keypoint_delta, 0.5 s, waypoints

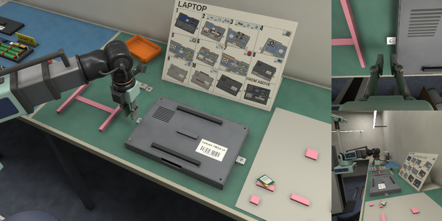R -158 751 678, 0 100 0, 88 0 -47, 16. Base. Camera 820, -4 74 67, 100 6 0

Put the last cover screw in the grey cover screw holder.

R501513418515500514482500483 B500500500
